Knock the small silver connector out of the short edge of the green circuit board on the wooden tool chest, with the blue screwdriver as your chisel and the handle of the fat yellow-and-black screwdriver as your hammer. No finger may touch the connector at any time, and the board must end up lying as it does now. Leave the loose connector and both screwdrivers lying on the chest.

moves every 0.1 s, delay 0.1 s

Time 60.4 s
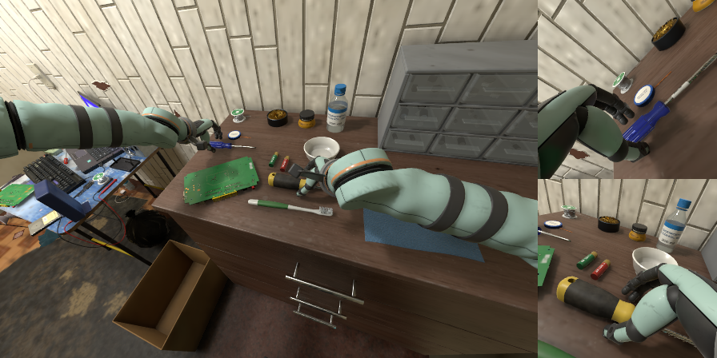C547 R509590325450584520538500593046t513510605i518569606m503568605e587566260 L448589374508596526472527408037t513486605i518437606m504436605e400518288

hold
R500488499 L500494499
R500477498t500497500i500503500m500504500 L500487497t501515500i500496500m500496500
R502466492t500493500i500507500m500507500 L502479490499501500500t501513499i500491500m500491500
R504459483t500494500 L505475480497502501500t500508500i500486500m500486500
R505455475e510468498 L509478469495503502500t500508500i500483500m500483500
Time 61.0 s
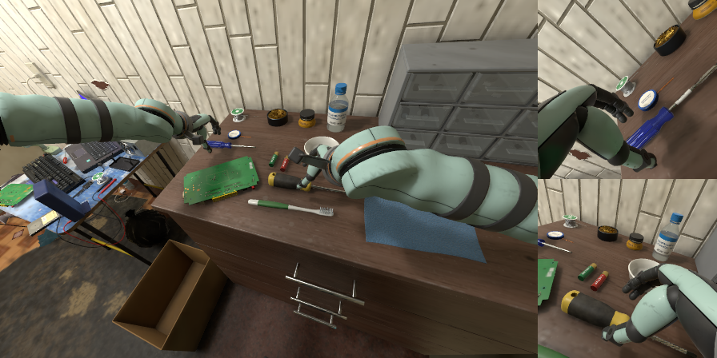C547 R509579322450584520538500593055t513506605i518573606m503573605e588560260 L448583371508597524471525408057t513501604i518431606m504431605e399515285

R505456472 L511485461493503503500t500509499i500483499m500482500
R505462475 L511491457492504503500t500506499i500488498
R504471480 L512496456491504503500
R502484489 L512501457491504503500
R501494496 L512505458492504503500
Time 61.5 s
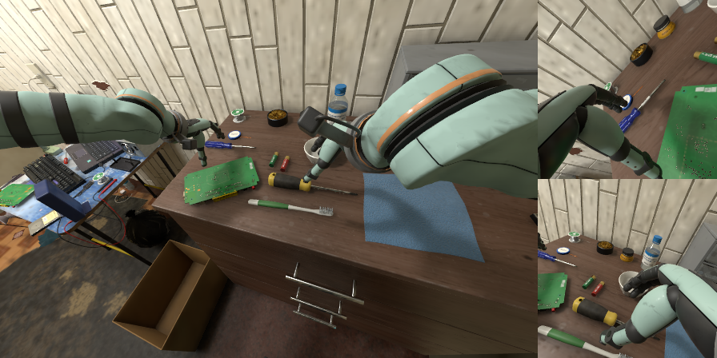C547 R511560311450584520538500593059t513503605i518576606m503575605e593544259 L454578350504599511464512408081t513510603i518411604m504411605e392511277

L510506464493504503500
L507504472494503502500
L504502483496502501500
hold
hold
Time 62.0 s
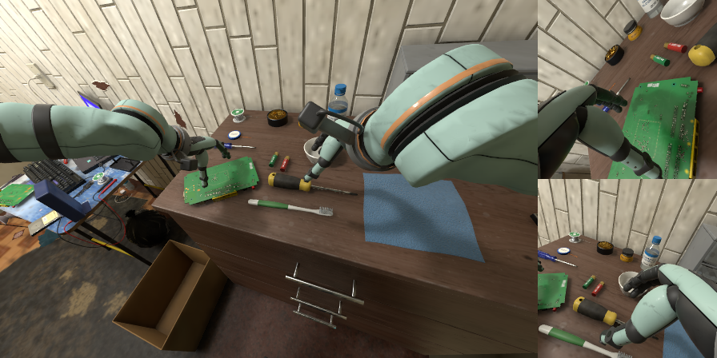C547 R511560310450585520538500593059t513503605i518576606m503575605e593543258 L457581336501600502458502409081t513510603i518411604m504411605e389511275

hold
L500502499
L500506498
L500510498
L500511499
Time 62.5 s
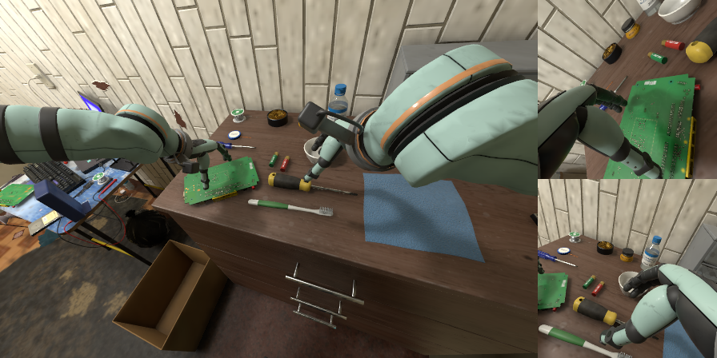C547 R511560310450585520538500593059t513503605i518576606m503575605e593543258 L457584336501600501458502409081t513510603i518411604m504411605e389511275

L503510500500499500500
L507507501500500500500
L508503504500505500500
R501499499 L507502508500510500500
L503502510499515500500
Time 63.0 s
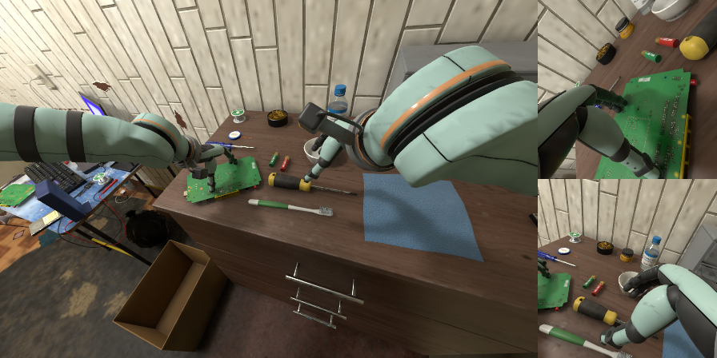C547 R511560311450585520538500593059t513503605i518576606m503575605e593543259 L460588338501600502454502411081t513511603i518411604m503411605e394509279

L498502510499518501500
L496502510500518500500
L496502510500517500500m500499501
L496502509499515500500t499497501
L496502507499512500500
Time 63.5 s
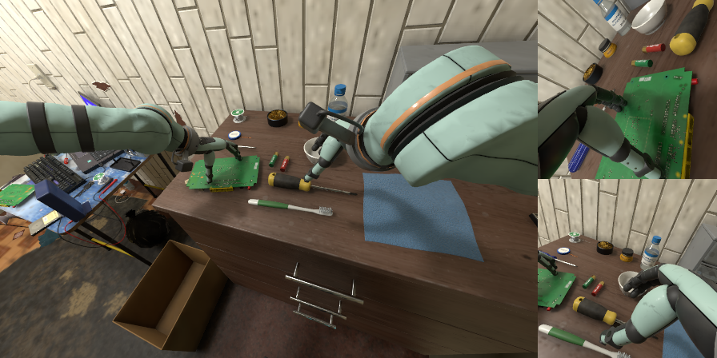C547 R511560311450584520538500593059t513503605i518576606m503575605e593543259 L459588344501600502429502430081t513512603i518411604m504410605e393514281

L498502503500507500500m499500501
L499502500
hold
Lt499497501m499502501
Lm499503501
L497502497499502501500
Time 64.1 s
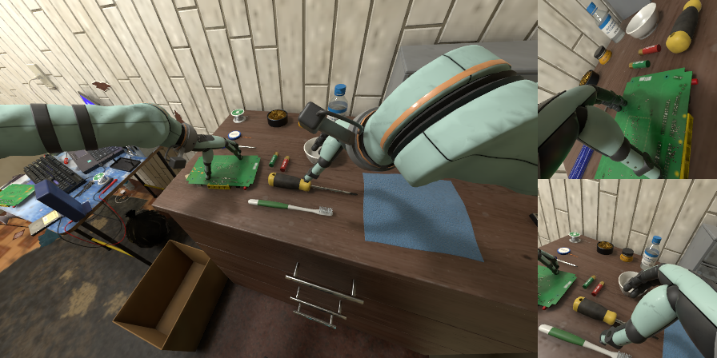C547 R511560311450584520538500593059t513503605i518576606m503575605e593543259 L459588345502600502423503436081t513511603i518411604m504408605e392517282

L493502495499505501500
L490502492499508501500m499505501
L488502490499510501500m499506502
L487502490499511500500t499500500m500507502
L488502490500511500500m501508502
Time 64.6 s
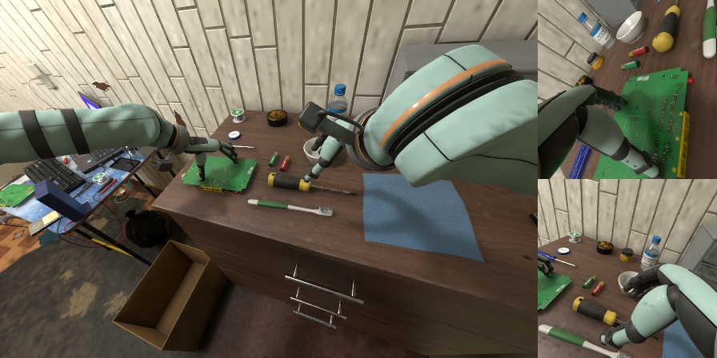C547 R511560310450584520538500593059t513503605i518576606m503575605e593543259 L455588342501600501415502447081t512509604i518411604m502407605e387520280

L490502491500509501500m501509502
L492502493499507501500t500501499
L495502495m501509501
hold
Lt501502500m501509501
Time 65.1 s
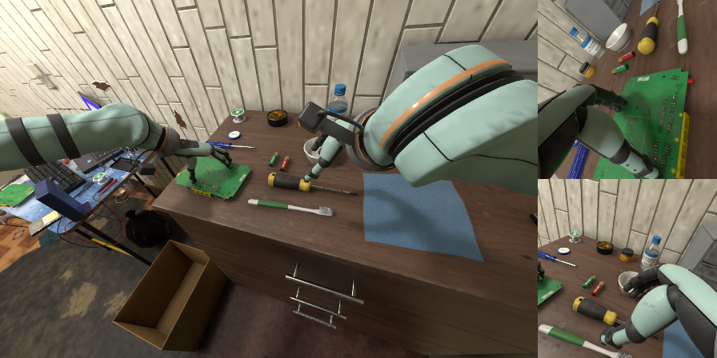C547 R511560311450584520538500593059t513503605i518576606m503575605e593543259 L451588340502600502410503457081t512509603i518411604m503409605e383523277

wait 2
Lm501506502
Lt501500500
hold
L499501498m501504501
L499494498
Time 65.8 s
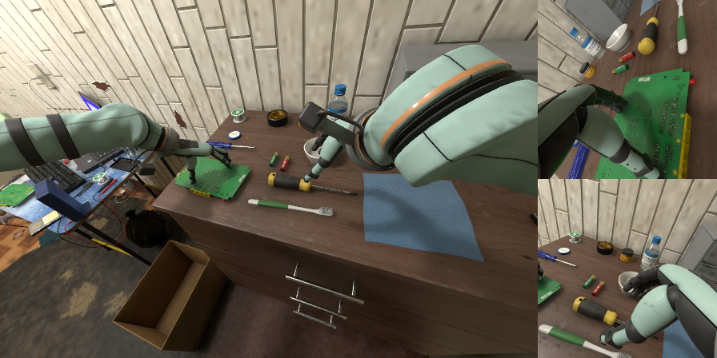C547 R511560311450585520538500593059t513503605i518576606m503575605e593543259 L451588340502600502410503457081t513511603i518411604m504412606e383523277

L498485497
L496474494m500499500
L491468489m499496499
L485468482m499495499
L479469477
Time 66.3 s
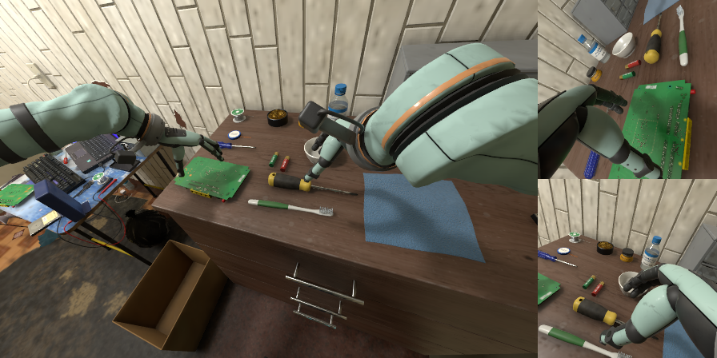C547 R511559310450585520538500593059t513503605i518576606m503575605e593543258 L447577337501600501410502457081t513511603i518411604m504413606e379525273

L477470476
L477472476
L481476479
L486480484
L492488490
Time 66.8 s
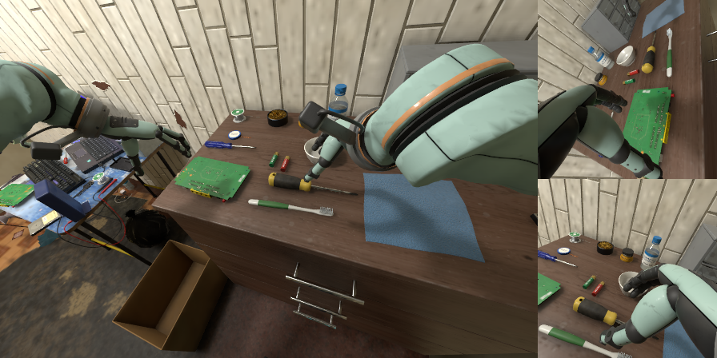C547 R511559310450585520538500593059t513503605i518576606m503575605e593543258 L436563326502600502410502457081t513511603i518411604m503411605e369538263

hold
hold
hold
hold
hold
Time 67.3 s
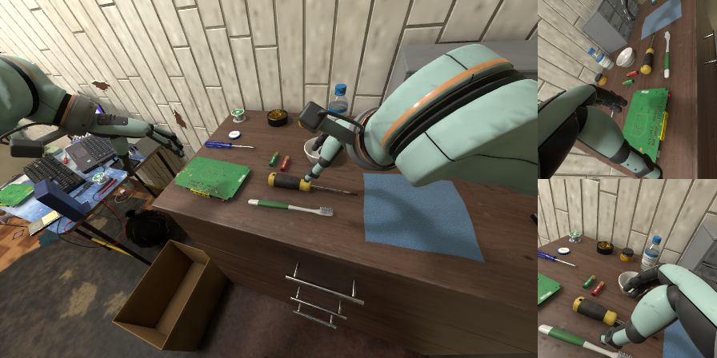C547 R511560310450585520538500593059t513503605i518576606m503575605e593543258 L434561324501600501410501457081t513511603i518411604m503411605e368539261

hold
hold
hold
hold
hold
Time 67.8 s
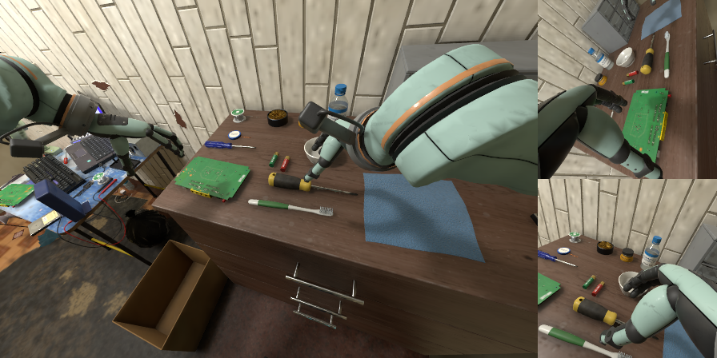C547 R511560310450585520538500593059t513503605i518576606m503575605e593543258 L434561324501600501410501457081t513511603i518411604m503411605e368539262

hold
hold
hold
hold
hold
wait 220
done
